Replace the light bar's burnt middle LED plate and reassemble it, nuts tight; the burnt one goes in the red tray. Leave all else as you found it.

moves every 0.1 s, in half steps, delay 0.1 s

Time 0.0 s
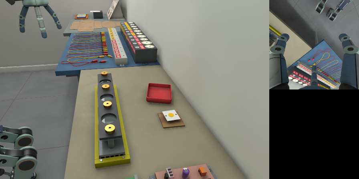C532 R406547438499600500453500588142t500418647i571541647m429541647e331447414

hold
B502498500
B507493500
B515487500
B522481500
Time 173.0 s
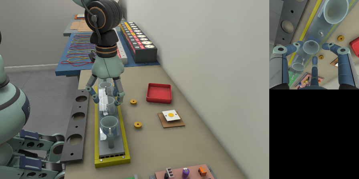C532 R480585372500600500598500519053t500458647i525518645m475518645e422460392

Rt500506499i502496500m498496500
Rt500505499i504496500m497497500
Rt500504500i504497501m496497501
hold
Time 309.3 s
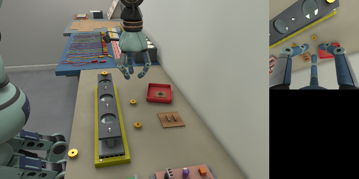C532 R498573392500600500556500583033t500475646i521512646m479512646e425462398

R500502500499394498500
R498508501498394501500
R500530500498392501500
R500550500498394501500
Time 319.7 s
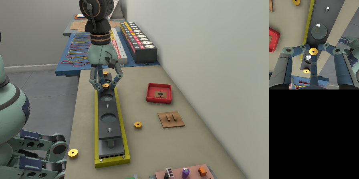C532 R474580384500600500400500506030t500477646i520511646m480511646e414455397

R500500500498452501500i502501500
R500500500498408501500
R500500500498386501500
R500498500498382501500
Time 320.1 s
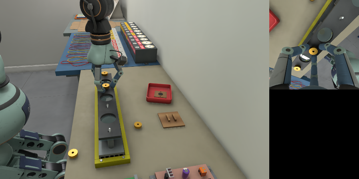C532 R474580384500600499413500451033t500476646i521512646m479512646e414456397

R500498500500382500500
R500500500500382500500
R500500500498382501500
R500500500498382501500
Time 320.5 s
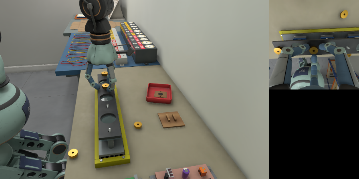C532 R474580384500600499484499401033t500476646i521512646m479512646e413455397

R501500502500384500500
R500500500500384500500
R500500500498382501500
R500500500498382501500
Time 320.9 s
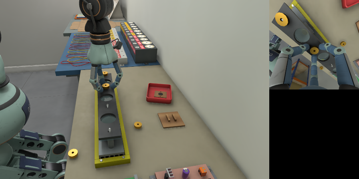C532 R474580384501600500566499425033t500476646i521512646m479512646e413455397

R500500500500380500500
R500500500500382500500
R500500500498380501500
R501500502498380501500
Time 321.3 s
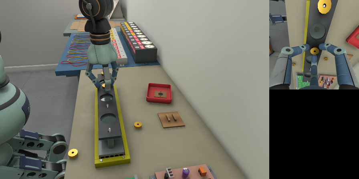C532 R474579384501600500600499505033t500476646i521512646m479512646e413455397

R503500501498382501500
R502500499500382500500
R500500500500380500500
R500498500498380501500
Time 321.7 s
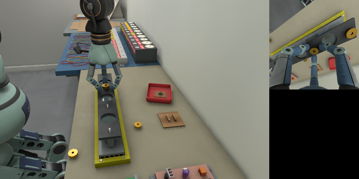C532 R474580384500600501559499581033t500476646i521512646m479512646e414456397

R500498500498380501500
R500500500500384500500
R500500500500384500500
R500500500497382499500t500504500i496498500m504498500
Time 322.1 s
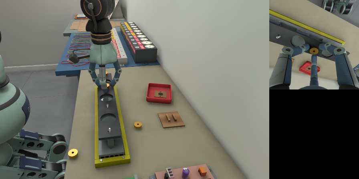C532 R474579384499600501474499597033t500476646i521512646m479512646e414456397

R501500502497380499500
R501500502500390500500m504498500
R500500500500432500500t500504500i496498500m504497500
R500500500500484500500i496498500m504497500
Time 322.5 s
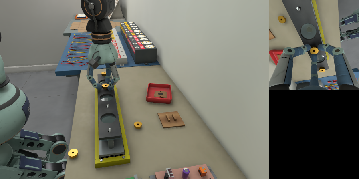C532 R475579384500600500416500554024t500480646i518510646m483510646e414456397

R500500500500546500500t500501500m504497500
R500500500500594500500t500502499i497498498m503498498
R500500500500612500500t500508496i490495494m510494494
R500500500502618499500t500514494i483491491m517490490
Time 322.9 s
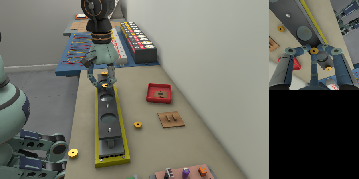C532 R474579384500600500458500591021t500481646i516509646m485509646e414456397

R500500500502618499500t500515493i482491490m518489489
R500500500502620499500
R500500500500618500500
R500498500501616502500t500513494
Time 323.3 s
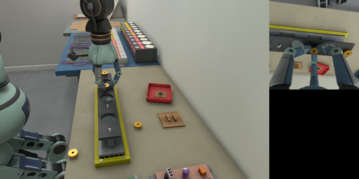C532 R474579384500600500534499594019t500483646i515508646m485509646e414456397

R500498500502618499500
R500500500502620499500
R500500500502620499500
R500498500502618499500
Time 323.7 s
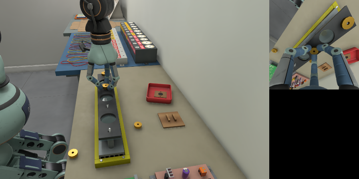C532 R474580384500600500598499522018t500483646i516508646m485509646e414455397

R500498500502618499500
R500500500500618500500i482493490m517488489
R500500500500618500500
R500498500502620499500
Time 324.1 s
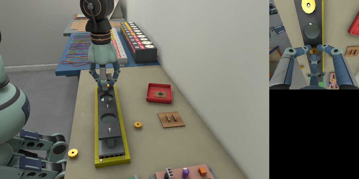C532 R475580384500600499578499438018t500483646i515508646m485509646e414455397

R500498500502618499500
R500500500502616499500
R498500501502620499500
R498498501502618499500
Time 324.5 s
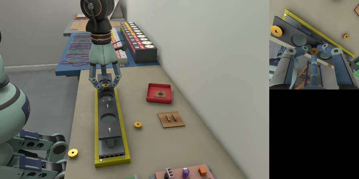C532 R475580384501600500500500400018t500483646i515508646m485509646e414455397

R500498500500618500500
R500500500500620500500
R498500501500620500500
R498498501502620499500t500510495i486495493m513491492
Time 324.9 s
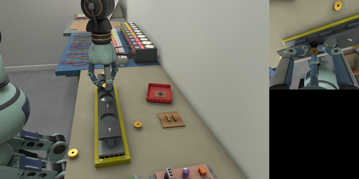C532 R475580384500600499422500437019t500483646i515508646m485509646e414456397

R498498501502618499500t500503499i495498498m505497498
R498500501500608500500t500499500i501501500m499501500
R500500500500566500500t500497500i503502500m497502500
R500500500500524500500t500496500i503503500m496502500
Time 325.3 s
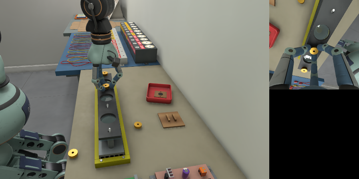C532 R474580384500600500400500505023t500481646i517509646m484510646e414456397

hold
R500500500500500500500i502501500m497501500
Rt500498500i502501500m498501500
Rm498501500
R500500500500492500500
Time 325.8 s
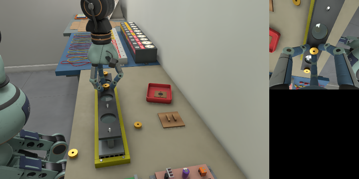C532 R474580384500600500400500507030t500477646i520511646m480511646e414456397

R500500500500450500500t500499500
R500500500500406500500
R500500500500386500500
R500500500498380501500
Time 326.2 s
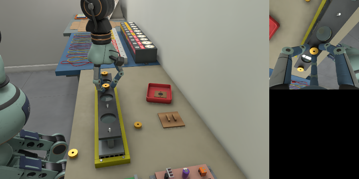C532 R474580384500600500408500460032t500476646i521512646m479512646e414456397

R500500500498384501500
R500500500500382500500
R500500500500382500500
R500500500498382501500
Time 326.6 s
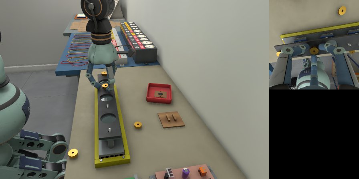C532 R474580384500600500473500404032t500476646i521512646m479512646e414456397

R500500500498382501500
R500500500500380500500
R500500500500380500500
R500500500498380501500
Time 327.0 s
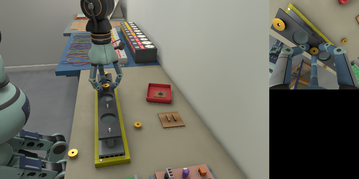C532 R474580384500600500558500418032t500476646i521512646m479512646e414455397

R500500500498382501500
R500500500500382500500
R500500500500380500500
R500500500498382501500
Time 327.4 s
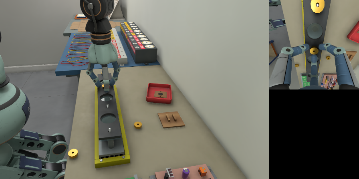C532 R474580384501600500600499494032t500476646i521512646m479512646e413455397

R500500500498382501500
R500500500498382501500
R500500500500382500500
R500500500500382500500
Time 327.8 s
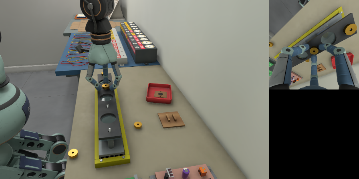C532 R474580384500600500575500566032t500476646i521512646m479512646e414455397

R500500500498384501500
R500500500498384501500
R500500500500380500500
R500500500500382500500t500504500i497498500m504498500
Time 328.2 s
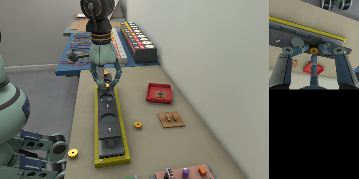C532 R474580384500600500496500600032t500476646i521512646m479512646e414456397

R500500500497382499500
R500500500497392499500t500504500
R500500500500432500500t500504500i497498500m504498500
R500500500500484500500t500504500i497499500m504498500
